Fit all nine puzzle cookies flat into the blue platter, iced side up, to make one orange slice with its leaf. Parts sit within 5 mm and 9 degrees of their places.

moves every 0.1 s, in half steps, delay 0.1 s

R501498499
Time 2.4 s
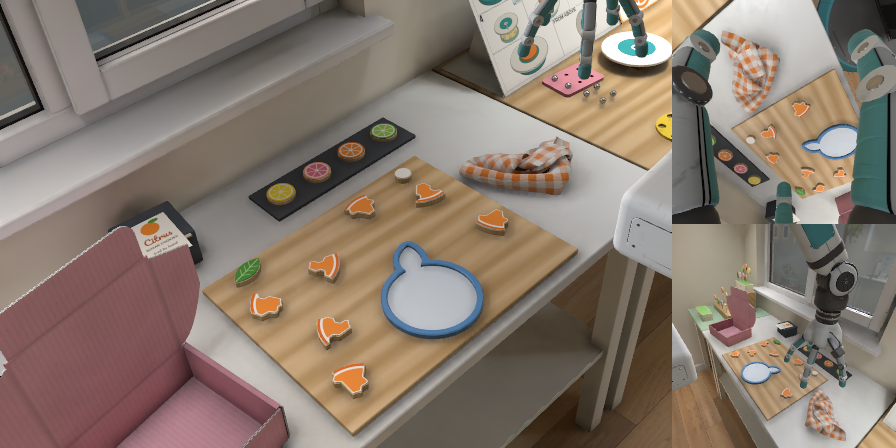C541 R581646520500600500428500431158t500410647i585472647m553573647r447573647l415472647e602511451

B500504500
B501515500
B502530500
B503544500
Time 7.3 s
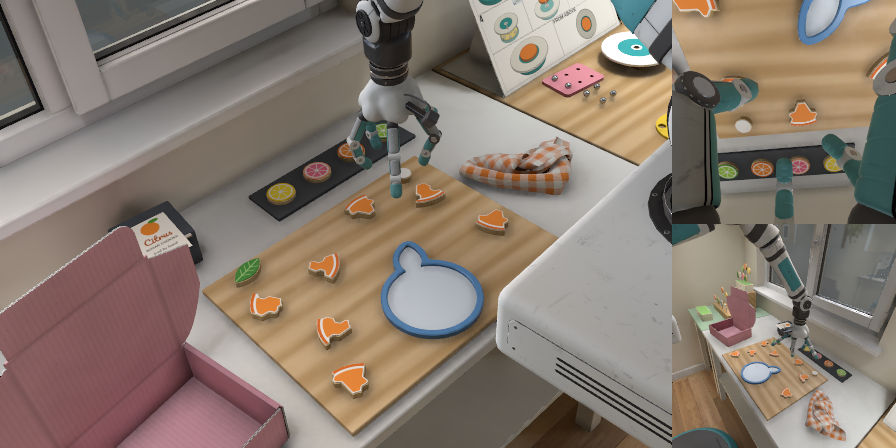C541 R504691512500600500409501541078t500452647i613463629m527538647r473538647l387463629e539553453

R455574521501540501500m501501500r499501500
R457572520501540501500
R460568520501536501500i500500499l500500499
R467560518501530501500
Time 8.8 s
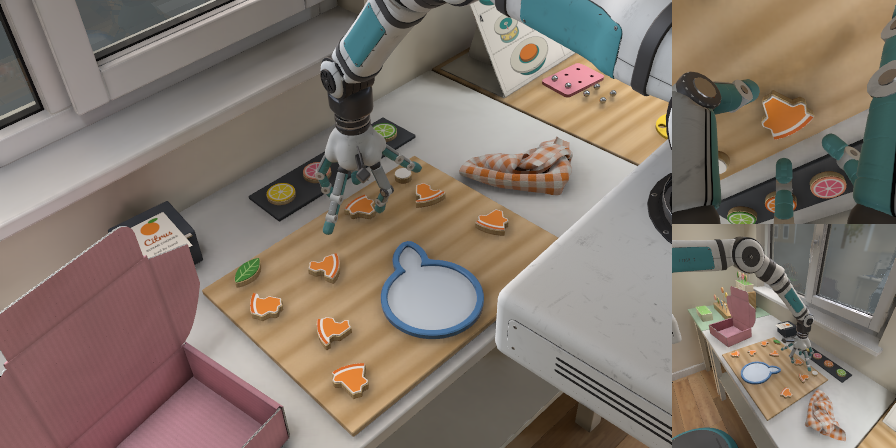C541 R490714519500600500432500573079t500452647i611464631m528539647r472539647l389464631e531580457

hold
hold
R501512499t500504500i501499499m498497500r502497500l499499499
R501524499t500507500m496494500r504494500
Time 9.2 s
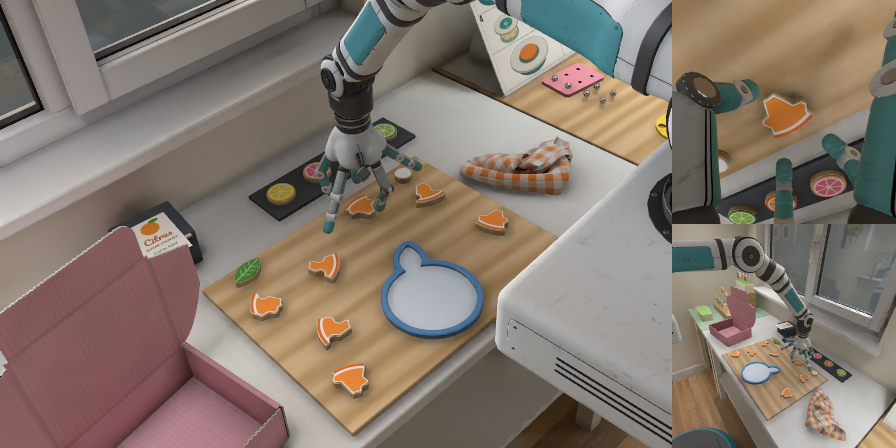C541 R491714519500600500432500573078t500453647i612464630m528538647r472538647l388464630e531581457

R501528499t500510500m494492500r506492500
R501524499t500511500i501500499m493491500r507491500l499500499
R501516499t500502500m499499500r501499500
Rt500506498i499501501m497496498r503496498l501501501
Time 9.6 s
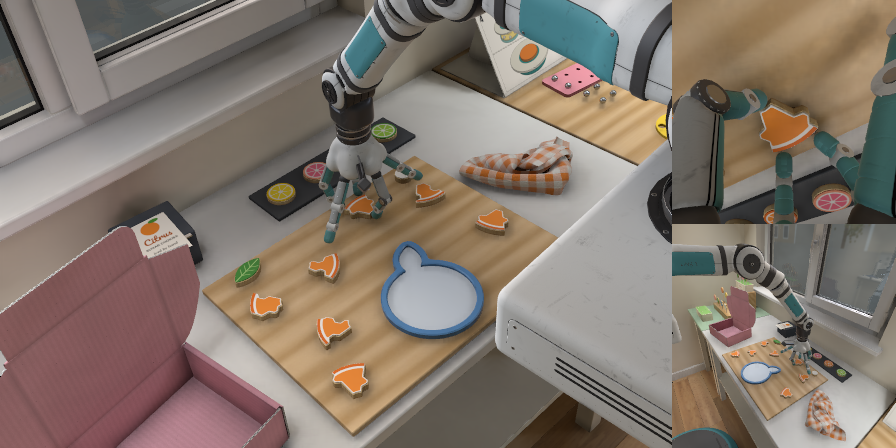C541 R491720519500600500432500573057t500464647i612463630m522530647r478530647l388463630e531586457

Rt500503500i501500499m499498500r501498500l499500499
R503498500t500504500m497496500r503496500
Rt500498501
R501498499t500501500m500499500r500499500
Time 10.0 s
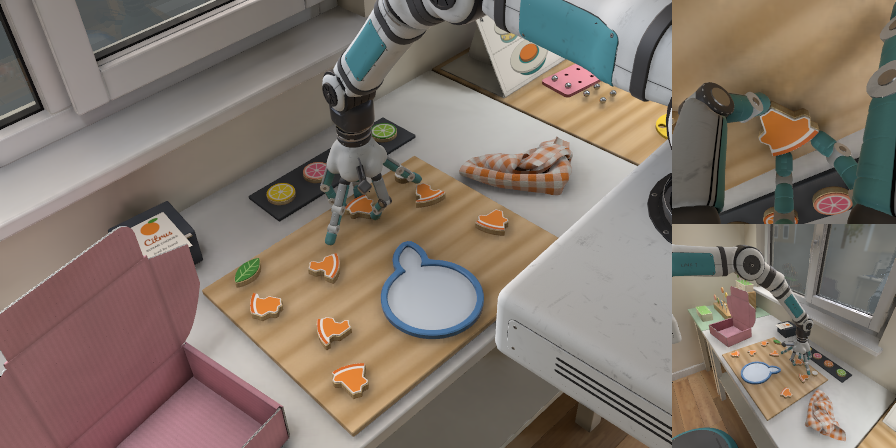C541 R491720519500600500432500573053t500466647i610464632m520528647r480528647l390464632e531586457

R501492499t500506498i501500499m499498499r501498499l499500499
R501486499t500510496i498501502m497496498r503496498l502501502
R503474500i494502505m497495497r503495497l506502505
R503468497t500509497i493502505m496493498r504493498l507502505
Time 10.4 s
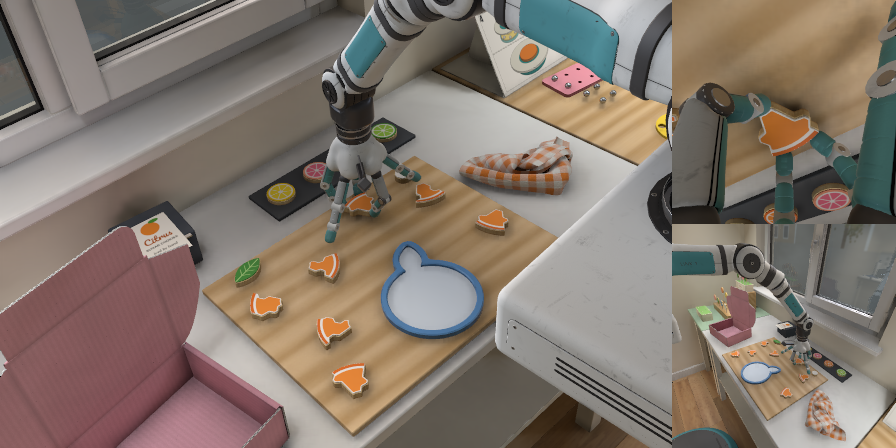C541 R491717519500600500432500573051t500468646i608465634m520528646r480528646l392465634e531583457

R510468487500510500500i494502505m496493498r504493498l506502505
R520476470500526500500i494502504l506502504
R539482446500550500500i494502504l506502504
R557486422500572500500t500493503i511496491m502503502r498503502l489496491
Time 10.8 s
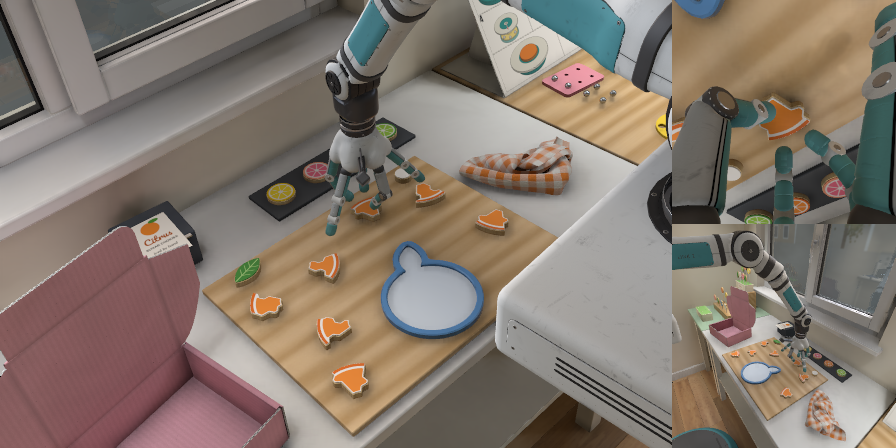C541 R495712512500600500448500586037t500476643i600468640m516522645r484522644l400468640e532572456

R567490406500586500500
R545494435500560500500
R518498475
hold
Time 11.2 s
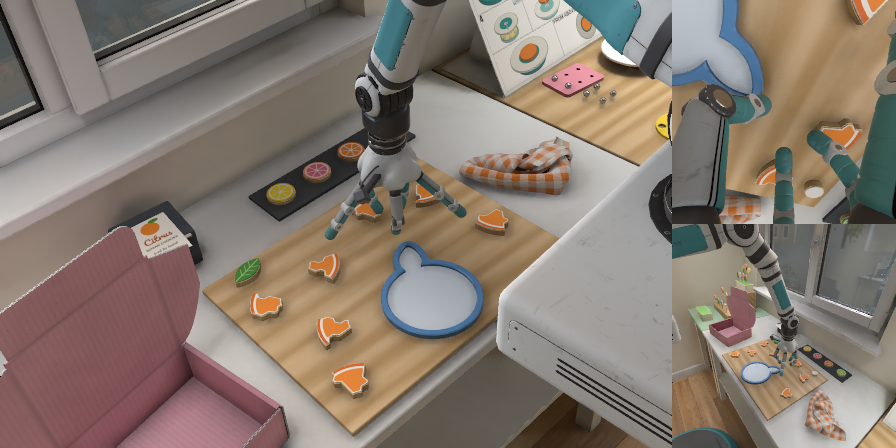C541 R504711499500600501487499599048t500468647i612463630m519526647r481526647l388463630e534562454

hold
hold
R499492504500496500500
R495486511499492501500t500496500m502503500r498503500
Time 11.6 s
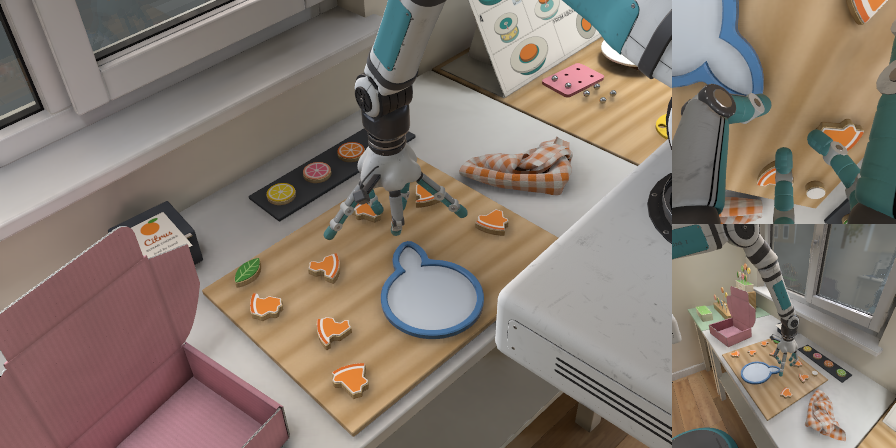C541 R504711500500600500486500599048t500468647i613463629m519526647r481526647l387463629e534562454

R488488524499484501500t500493500m504506500r496506500
R480496536500476500500t500490500m506508500r494509500
R474502545500468500500t500489500m507510500r493510500
R473504549500464500500t500491500m506508500r494508500
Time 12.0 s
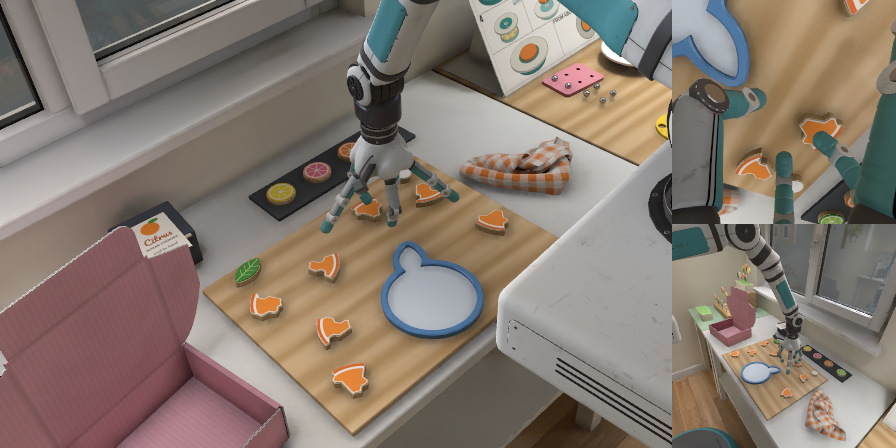C541 R499710507500600500469500595067t500458647i613463629m524533647r476533647l387463629e533566455

R476508546500468500500
R478510537501472501500
R485512527501480501500
R492512517501488501500
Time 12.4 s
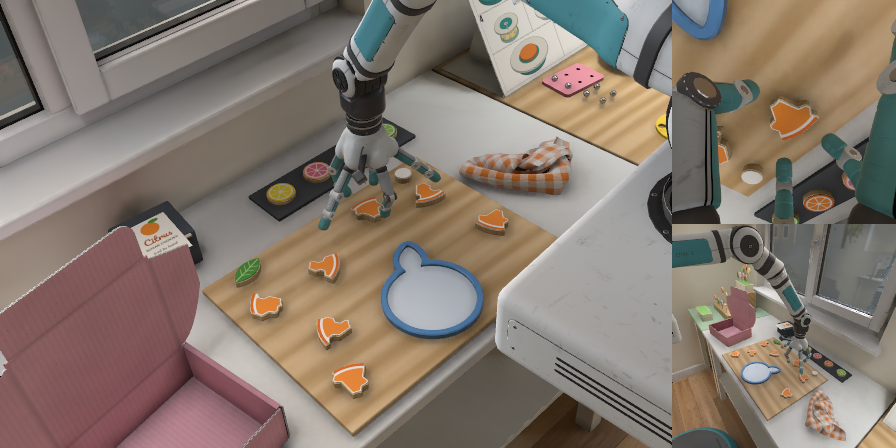C541 R494712516500600500450500587079t500452647i613463629m528538647r472538647l387463629e532575457

R497508506
hold
hold
hold
R501512501t500502500m499498500r501498500
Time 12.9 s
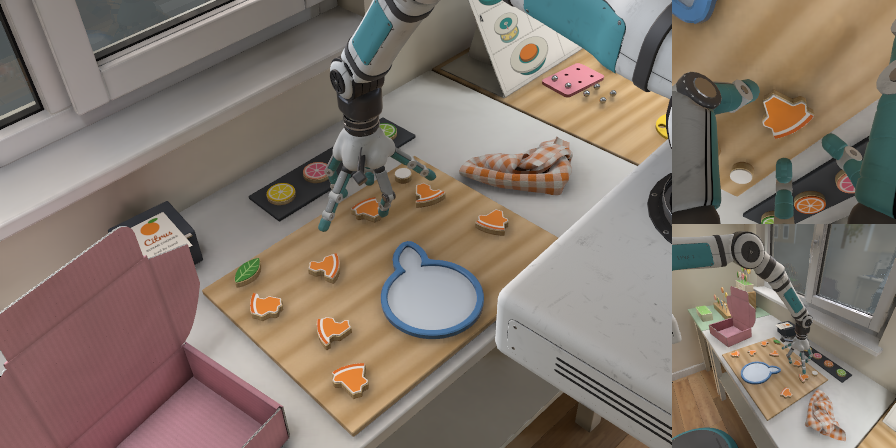C541 R494713517500600500448500586079t500452647i613463629m528538647r472538647l387463629e532577457

R501524501t500506500m497495500r503495500
R501526499t500509500m495493500r505493500
R501522499t500511500m493491500r507491500
R501514499t500505500m495494500r505494500
